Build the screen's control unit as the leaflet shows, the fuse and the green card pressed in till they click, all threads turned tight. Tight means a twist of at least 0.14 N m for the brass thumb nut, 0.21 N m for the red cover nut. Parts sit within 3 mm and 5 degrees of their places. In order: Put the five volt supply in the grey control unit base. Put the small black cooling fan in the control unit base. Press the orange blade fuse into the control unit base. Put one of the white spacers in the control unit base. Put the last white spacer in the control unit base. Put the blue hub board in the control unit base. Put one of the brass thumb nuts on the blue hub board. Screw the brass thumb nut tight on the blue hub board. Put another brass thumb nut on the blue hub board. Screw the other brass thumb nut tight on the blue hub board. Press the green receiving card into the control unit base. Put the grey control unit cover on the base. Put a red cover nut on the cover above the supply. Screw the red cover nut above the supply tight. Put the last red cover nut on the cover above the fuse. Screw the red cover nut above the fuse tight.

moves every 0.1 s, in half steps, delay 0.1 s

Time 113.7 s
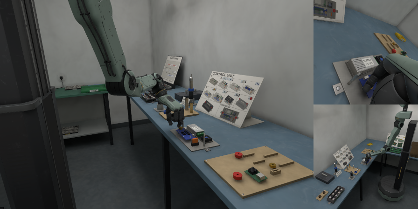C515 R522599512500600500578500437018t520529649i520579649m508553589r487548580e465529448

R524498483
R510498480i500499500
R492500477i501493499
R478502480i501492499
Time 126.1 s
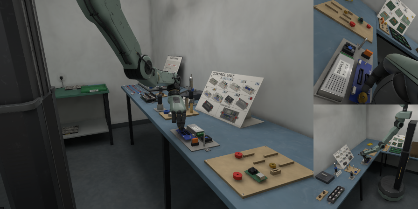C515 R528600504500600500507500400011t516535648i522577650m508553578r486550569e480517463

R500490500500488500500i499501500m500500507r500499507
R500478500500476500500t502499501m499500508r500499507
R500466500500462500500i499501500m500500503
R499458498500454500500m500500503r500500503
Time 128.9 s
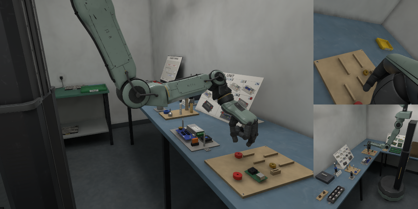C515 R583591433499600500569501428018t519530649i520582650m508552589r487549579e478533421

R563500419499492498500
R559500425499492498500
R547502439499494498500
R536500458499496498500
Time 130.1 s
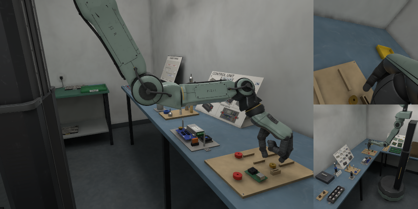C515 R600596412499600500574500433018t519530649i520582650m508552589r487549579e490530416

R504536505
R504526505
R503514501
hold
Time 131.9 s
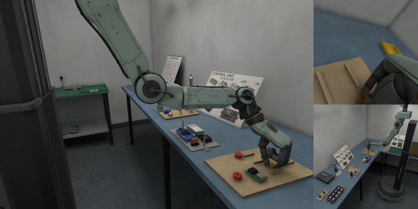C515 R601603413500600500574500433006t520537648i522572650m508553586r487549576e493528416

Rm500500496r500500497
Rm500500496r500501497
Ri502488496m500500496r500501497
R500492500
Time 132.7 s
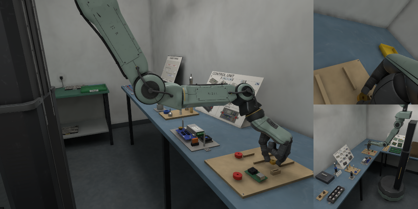C515 R601599414500600500575500433006t520537649i521572650m508553578r486551569e491529416

R445476555500488500500
R432480568500484500500
R427482572500482500500
R424484573501482502500
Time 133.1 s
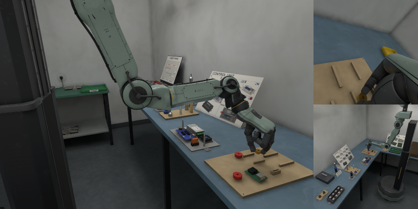C515 R590593425501600500580499440006t520537649i521572650m508554576r486551568e479533417

R424484575501482502500
R426484574501482502500
R425486572501484502500
R425486572501484502500
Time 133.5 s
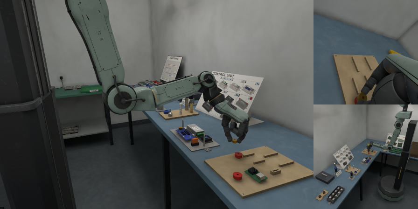C515 R573589441501600499587499452006t520537649i521572650m508554576r486551568e466537416

R424484575501482502500
R426484574501482502500
R426486574501482502500
R426492574501482502500
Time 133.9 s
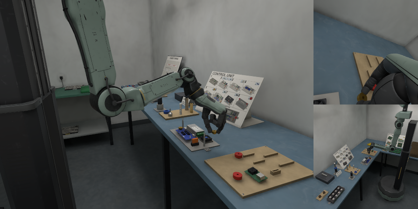C515 R557586457502600499593498463006t520537649i521572650m508554576r486551568e457538414

R424498575503482501500
R430516568503484501500
R443542556501486502500
R464556536501490502500
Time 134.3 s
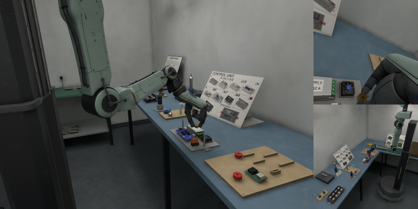C515 R541586472502600499597498475006t520537649i521572650m508554576r486551568e452538412

R484554516
R497538503
R500516500
hold
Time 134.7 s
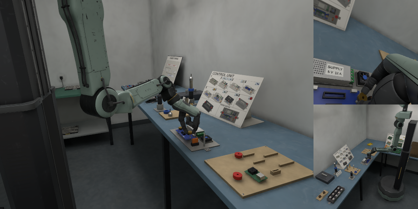C515 R536597477502600499598498479006t520537649i521572650m508554576r486551568e452538412

hold
R500502500501500502500
R500504500
R500508500
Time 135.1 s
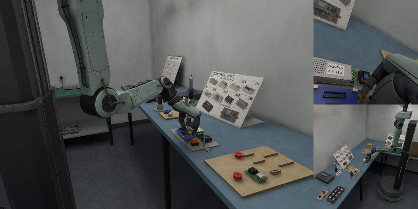C515 R536597477501600500598499479006t520537649i521572650m508554576r486551568e452538412

R500510500
R500510500
R500510500
R500508500
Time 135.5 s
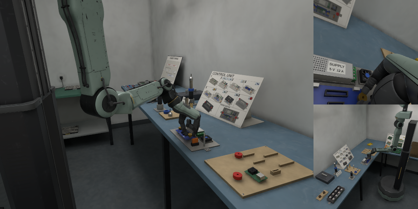C515 R536599477501600500598499479006t520538649i521572650m508554576r486551568e452538412

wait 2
R498502501t501509497i502491497m500500499r500501500
Rt500503499i500497499m500500499
Rt500499500i499500500m500500501r500499500
R500500500i499500500m500500501r500499500
Rt500499500
Rt500499500i500500499
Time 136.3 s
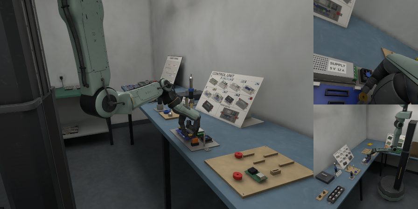C515 R536600477501600500598499479009t519536648i521575650m508554577r486550568e452538412

Rt500496500i500502499
Rt500493500i499508499m500500502r500499503
Rt500493500i499511500m500501505r500499506
Ri499507500m500500506r500498509
Rm499500507r500499507
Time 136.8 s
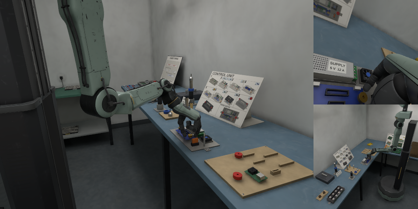C515 R536600477501600500598499479020t519530648i520584650m508554580r487549572e452538412

Ri500499500m499499506r500499505
Rm500500503r500500503
Rm500500503
R497500499
R485496488501500502500m500500502
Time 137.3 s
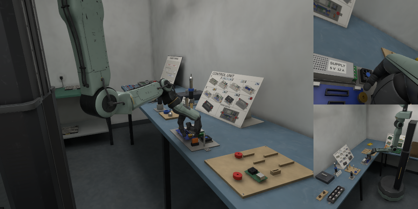C515 R536600477501600500598499479021t519529648i520584650m508553586r487548579e452538412

R469494479m500500502
R461496484
R458498495m500499501
R469500509
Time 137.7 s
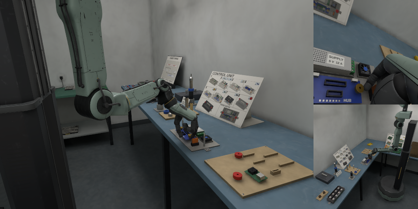C515 R529599474500600500598500479021t519529648i520584650m508553589r487548579e447538406

R482502515
R497502522
R508500529
R514500535i500502501
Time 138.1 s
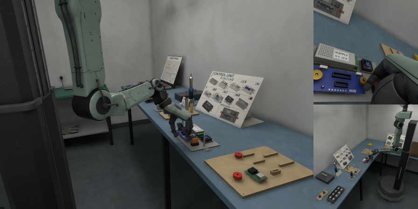C515 R526599477500600500598500479019t519529648i520580649m508552589r487548579e449538408

R519500536
R526500525i499508502
R532498512i498509501
R528496497
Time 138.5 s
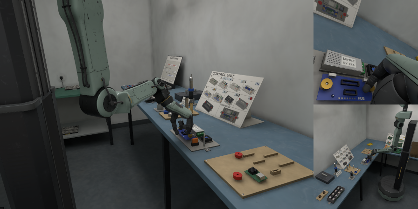C515 R529599483500600500598500479019t519528648i521580650m508552589r487548579e452538413

R516498486i500501500
R502500476i500501500
R490502472
R487504469i499500500
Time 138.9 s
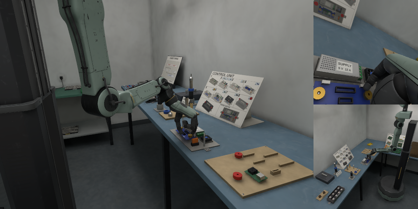C515 R533599481500600500598500480021t519529648i520585650m508552589r487548579e452538413

R484508467i499497500
R477508476i499494500
R470504487i500492499
R473500503i500493499
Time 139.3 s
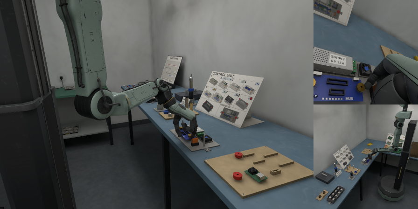C515 R529599475500600500598500479022t519528648i519587651m508552589r487548579e448538406

R484500514i500494499
R497500522i500499500
R509500526i500502500
R513500531
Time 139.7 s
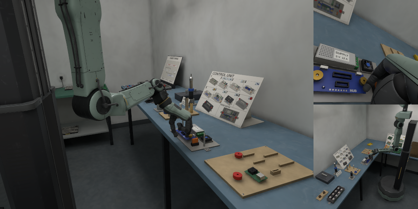C515 R526599477500600500598500479018t519528648i520580649m508552589r487548579e448538407

R517500532i499508501
R525498523i498509502
R530496513i498510502
R529496498i498511502
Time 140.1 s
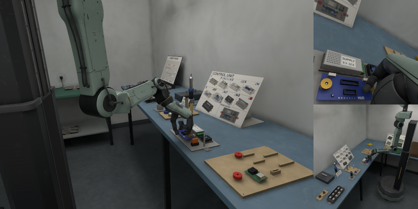C515 R529599483500600500598500479017t519529648i521578649m508552589r487548579e452538412

R518500485i499505500
R502500476i500501500
R492502471i500502500
R489506468
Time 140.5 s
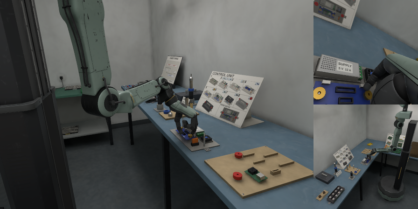C515 R533598481500600500598500479021t519529648i520586650m508552589r487548579e452538413

R484510467
R477508476i499495499
R470504487i500493499
R473500503i500493499
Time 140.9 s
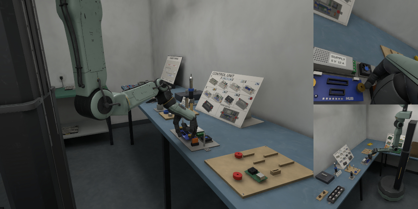C515 R529599475500600500598500479022t519528648i519588650m508552589r487548579e448538406

R481500513i500494499
R497500522i500498500
R509500526i500501500
R515500531i499504501
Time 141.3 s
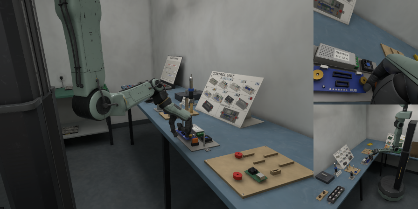C515 R526599477500600500598500479018t519528648i520579649m508552589r487548579e449538408

R517500532
R511500519i498509502
R506500506i498510502
hold
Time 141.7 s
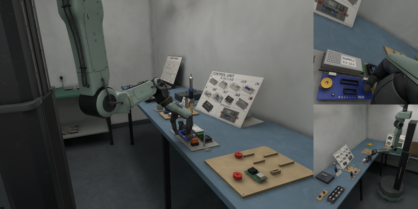C515 R528600483500600500598500479018t519529648i520579649m508552589r487548579e451538412

Ri498509501
R505500496i498510501
R517498500
R528496503i498511501
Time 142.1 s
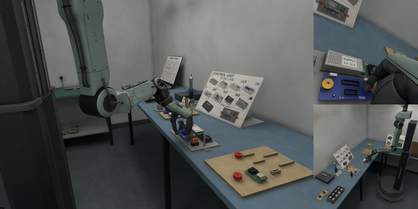C515 R528599483500600500598500480019t519529648i520581650m508552589r487548579e451538412

R528496495
R518500485i499503500
R505500477i499504500
R494504470
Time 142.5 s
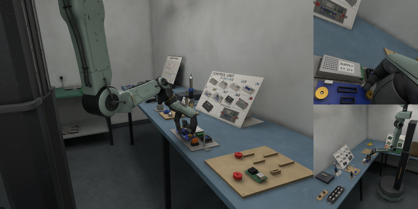C515 R533599482500600500598500479021t519529648i520584650m508552589r487548579e453538414

R489506468
R485508469i500499500
R479506476i500495500
R472504486i501493500
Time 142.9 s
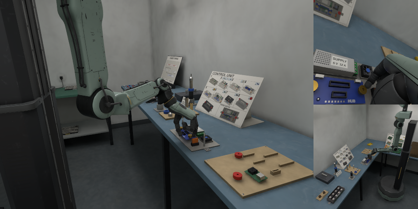C515 R530599475500600500598500479024t519528648i519591650m508552589r487548579e448538407

R475500502i501493499
R484500514
R497500522
R509500526
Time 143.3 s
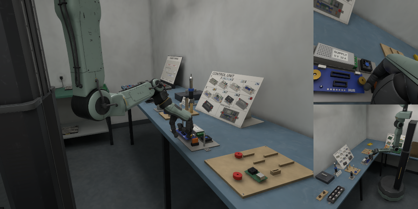C515 R526600476500600500598500479020t519528648i520584650m508552589r487548579e448538406

R516500533i500502501
R518500534
R525498523i499508502
R532496512i498509502
